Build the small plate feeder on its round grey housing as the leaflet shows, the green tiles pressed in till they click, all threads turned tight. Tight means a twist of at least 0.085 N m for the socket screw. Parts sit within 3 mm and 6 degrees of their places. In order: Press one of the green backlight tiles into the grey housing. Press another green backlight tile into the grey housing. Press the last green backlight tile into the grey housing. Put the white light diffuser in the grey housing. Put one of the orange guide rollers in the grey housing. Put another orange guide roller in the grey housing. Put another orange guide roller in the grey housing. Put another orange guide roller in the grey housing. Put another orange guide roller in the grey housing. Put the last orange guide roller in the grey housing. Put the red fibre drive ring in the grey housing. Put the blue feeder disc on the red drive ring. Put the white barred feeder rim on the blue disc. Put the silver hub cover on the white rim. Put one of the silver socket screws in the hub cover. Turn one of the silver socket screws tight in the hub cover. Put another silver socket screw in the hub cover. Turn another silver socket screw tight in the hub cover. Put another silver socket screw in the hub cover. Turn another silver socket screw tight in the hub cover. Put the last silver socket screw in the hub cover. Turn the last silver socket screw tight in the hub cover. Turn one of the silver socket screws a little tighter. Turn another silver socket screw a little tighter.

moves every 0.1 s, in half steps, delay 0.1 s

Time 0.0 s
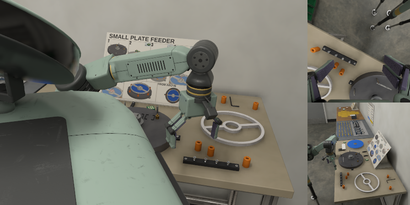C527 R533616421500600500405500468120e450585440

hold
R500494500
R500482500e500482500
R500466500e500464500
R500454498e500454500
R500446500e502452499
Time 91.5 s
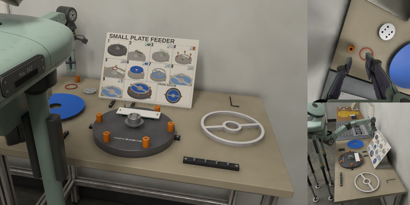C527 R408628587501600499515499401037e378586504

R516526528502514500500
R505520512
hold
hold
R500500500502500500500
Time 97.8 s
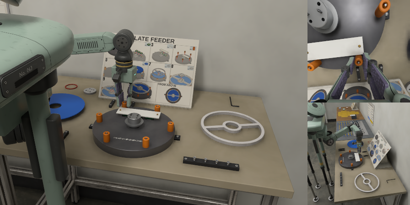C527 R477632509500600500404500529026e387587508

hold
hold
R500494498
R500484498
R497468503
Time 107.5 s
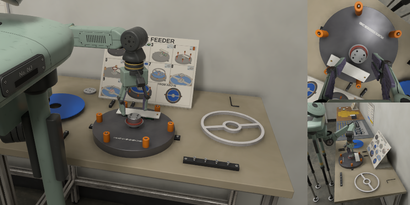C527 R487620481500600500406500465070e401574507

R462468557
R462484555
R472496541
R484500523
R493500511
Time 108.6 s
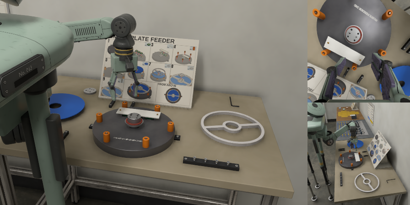C527 R478616491500600500406500465070e391576503

B464500500
B455500499
B447500499
B440500499
B436500500
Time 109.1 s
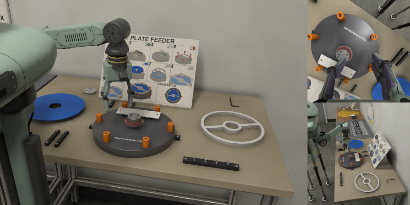C527 R474615465500600500406500465070e387576478

B434500500
B433500499
B433500499
B436500499
B440500500
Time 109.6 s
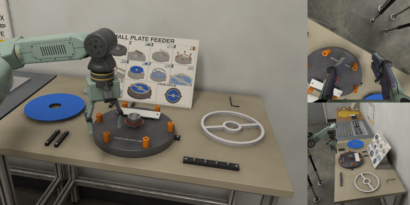C527 R468615429500600500406500466070e381576443

B446500500
B452500500
B462500499
B471500499
B481500500
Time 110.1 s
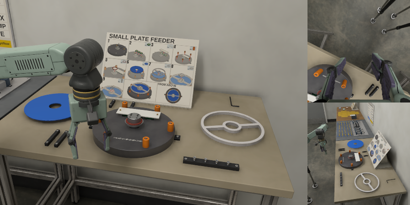C527 R464615406500600500406500466070e378576422

B492500500
hold
hold
hold
hold
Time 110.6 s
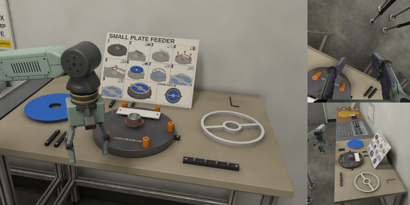C527 R464615403500600500406500466070e377576417

hold
hold
R490500514500496500500
R480500532500490500506
R463500561500480500500
R447500584500474500511
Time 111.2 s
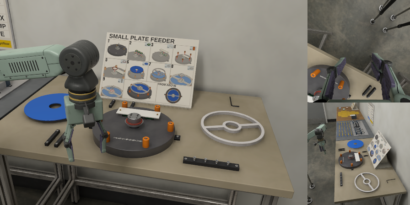C527 R462615406500600500407500462070e375577416

R437500600500470500500
R435502602500468500505
R434502606500468500500
R434504606502468500506e463502483
R434508606501468502500e469480476
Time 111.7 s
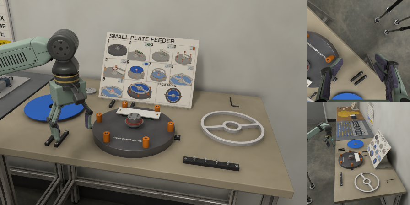C527 R443616435501600499423500436086e359581411

R434512604501468502507e478480480
R436514604502468500500e486496490
R436518606502468500507
R434522606502466500500
R436524604502468500506
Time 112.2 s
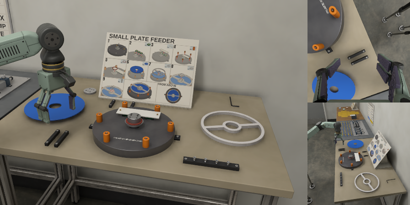C527 R426619460500600499443499418099e356579409

R436526606504468501500
R436528604504468501506
R439530601502468500500
R445532594502472500504
R457534576504478501500
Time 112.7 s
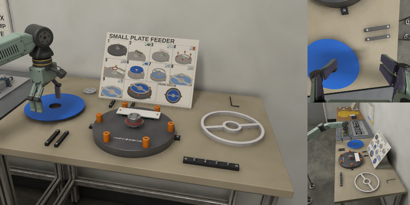C527 R406627491501600498474499404110e364585415

R472536551504484501500
R485530527
R498520510
R503510503
hold
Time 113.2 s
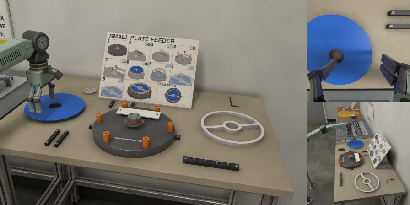C527 R401635500500600500483500401111e367589417

hold
hold
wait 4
R502500500
hold
hold
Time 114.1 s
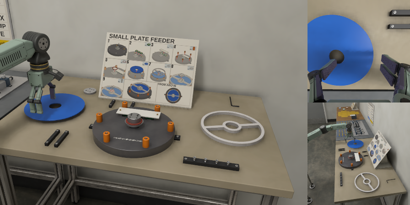C527 R401635500500600500483500401111e367589417

hold
R498510500500498502500
R498522501
R498534501
R498536500
R498528500
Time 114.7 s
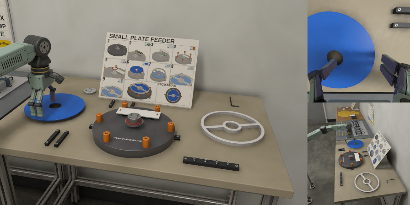C527 R401640500499600500484500401111e366592418

R500518500
R502508500
hold
R500500500
R500500500500500500480
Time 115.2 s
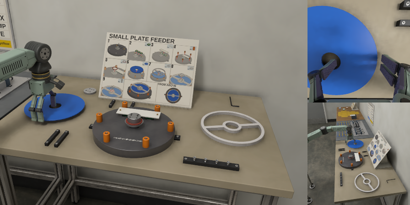C527 R401643500499600500484500401111e366593418

hold
hold
hold
hold
hold
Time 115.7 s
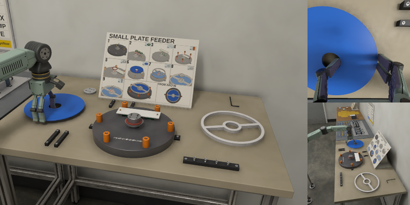C527 R401643500499600500484500401096e365593418

R500498500500500500493
R500492500500500500504
R505482497
R521468489
R538458480
R556452470502500499500
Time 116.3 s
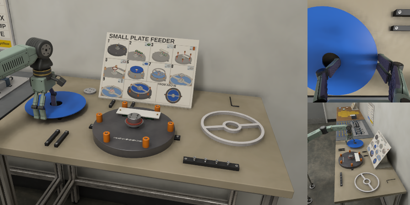C527 R404639498499600500484499401096e366591418

R571448461504500499500
R578450457
R583452454502500499500
R582456456
R585456454502502499500
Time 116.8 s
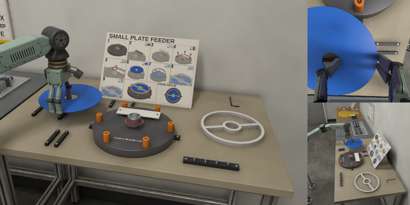C527 R424626488500600502484502401096e369584417

R585462454502502499500
R585466454504500499500
R585472454
R585476452502500499500
R588482451502500499500
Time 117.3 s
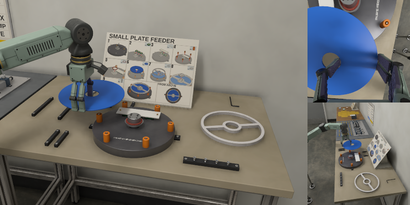C527 R448617476500600505484504401096e378577418

R592488450504502499500
R592494452
R589500453503500497500
R587508453503500497500
R580516455504500499500
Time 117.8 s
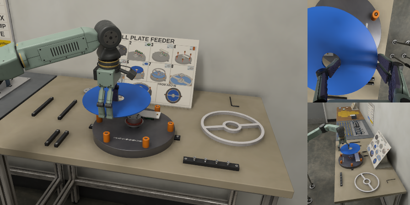C527 R472615463501600507484507402096e392575419

R562524465
R542528477
R519522490
R507516496
R500508498
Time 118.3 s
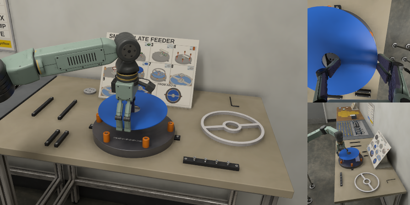C527 R485622456501600508484508402096e401576420

hold
R500498502502500499500
hold
hold
R500504500
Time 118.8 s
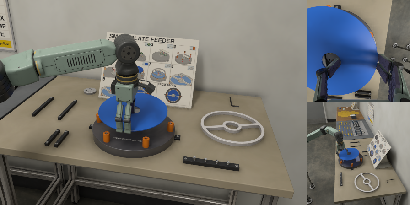C527 R485622456501600509484509402096e400577420

R500512500
R500522502
R500526502
R500522500
R500516500
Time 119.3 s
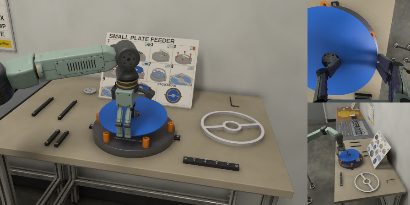C527 R485628457501600509484509402096e400579421

R500512500
R500508500
hold
hold
hold
R500500500500500502510
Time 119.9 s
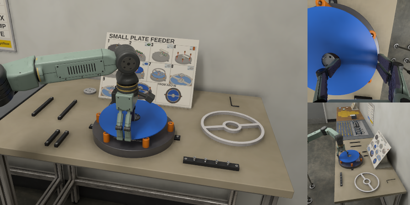C527 R485630457501600509484509402096e399580421

R500500500500500502509
hold
hold
R500494500
R500484500
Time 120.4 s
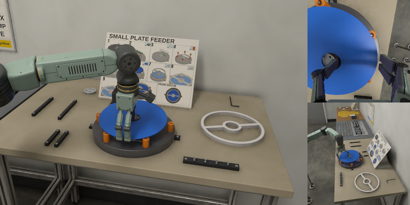C527 R485630457501600508484508402105e400580421

R500468500
R500450500
R500448500
R500460500
R500478498
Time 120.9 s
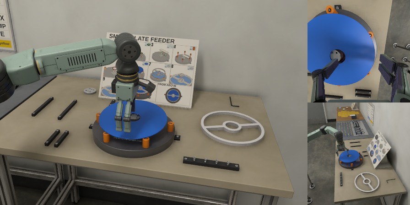C527 R485620457501600508484508402105e401576420

hold
hold
hold
hold
R497502493509500498492
R496504483519500496470
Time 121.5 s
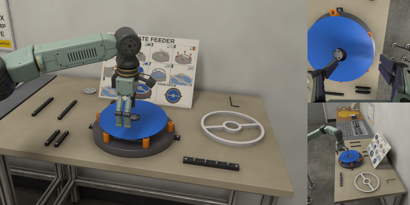C527 R485617456501600508484508402105e402575419

R492508463534502494500e448494496
R490510448549502491460e438512502
R488514440558500489460e445524506
R488512438560500488460e463514501
R490514440560502488460e483492494
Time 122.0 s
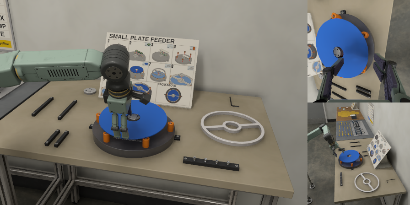C527 R483620446507590544485544412077e389576419

R490514448562500488460e506480493
R492520465562500490462e528504505
R498526483562500490500e547514511
R502530499560500488500e565502505
R503528507560500488500e579490498
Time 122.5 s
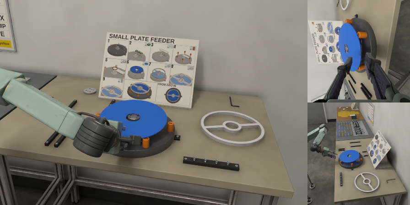C527 R481625435514549586491587452031e392576419

R503526513556500489500
R506522520547500491500
R505520530532500495500
R506512536517500498500
R505506538
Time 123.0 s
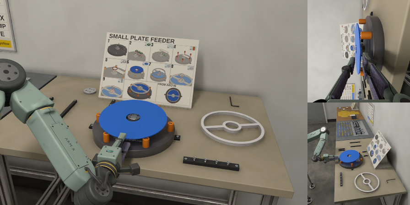C527 R482632439517503599500600497020e410578420

R507506532
R505502522500500500500e499492498
R501500513e501490496
R501500504
R500502502500500500480
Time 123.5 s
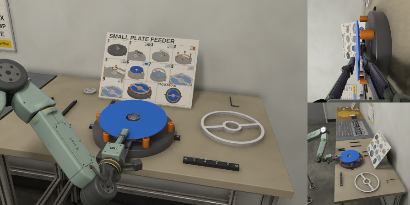C527 R483633447517500599500600500020e410577420

hold
hold
hold
hold
hold
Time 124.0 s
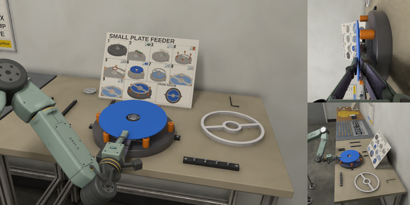C527 R483633447517499599500600501005e410577420

hold
hold
R500504500496500501500
hold
hold
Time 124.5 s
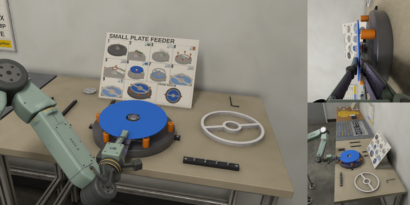C527 R483632447517498599501600502004e410578420

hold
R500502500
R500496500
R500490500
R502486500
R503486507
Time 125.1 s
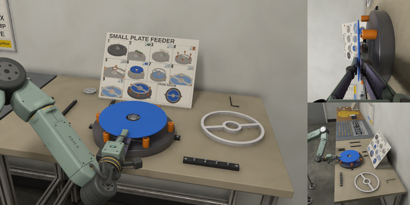C527 R483631447517500599500600500004e409576419

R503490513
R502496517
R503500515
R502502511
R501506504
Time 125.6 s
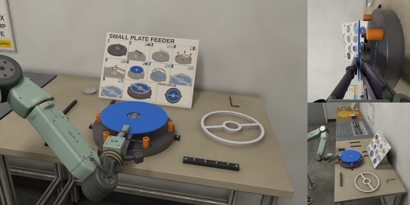C527 R483629450517500599500600500005e407575419

R501512502
R502514500
R500516500e510504500
R500518500e511500498
R500518500e508502500
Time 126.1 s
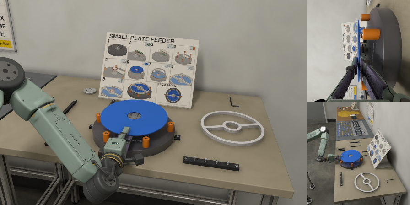C527 R484632451516499599500600501004e409576420

R500516498e504502501
Re498498500
hold
hold
hold
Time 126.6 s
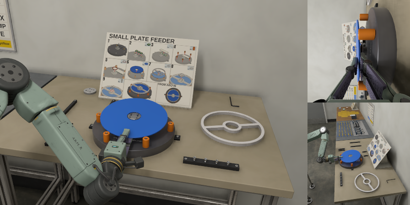C527 R484634451516497599501600503005e411577419

R500502498
R500494500
R500486500
R500482500
R500486502
R499488504
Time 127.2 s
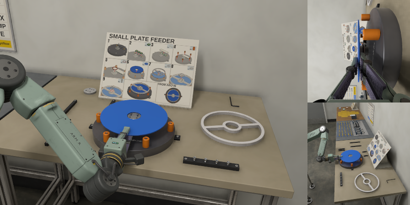C527 R484630451517500599500600500004e409573418

hold
hold
hold
R502500500
R502502500
R502508500
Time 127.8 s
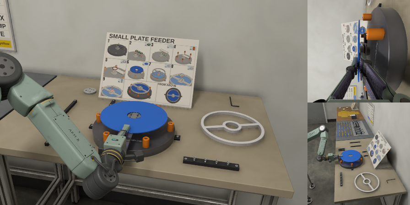C527 R484630451517501599500600499004e408573418

R500512500
R500516500
R500516500
R500514500
R500510500
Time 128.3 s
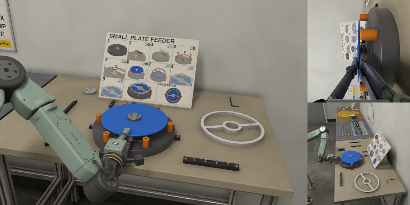C527 R484633452517501599500600499004e410576419

hold
hold
hold
hold
R500500500500500500510
R500500500500500500507
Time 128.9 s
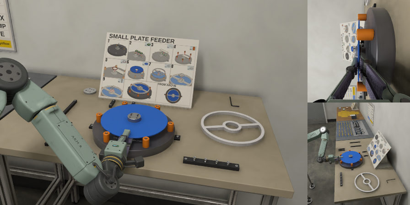C527 R484634452517500599500600500004e410577420

hold
hold
R499500498
R498500491
R497498485
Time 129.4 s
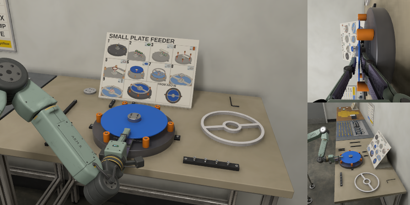C527 R484634451517500599500600500013e410577420

R495498470
R491498459498500501503
R492494455489500504500
R492486457478500505506
R493476468462498505500
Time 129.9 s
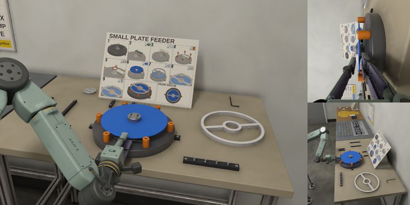C527 R482634443517504598499600496016e411576419

R493470476449498508505e424470492
R495472485440500510500e409502503
R498476491438500512505e419530512
R500478500438500512500e438530508
R501478502438500512504e460522505
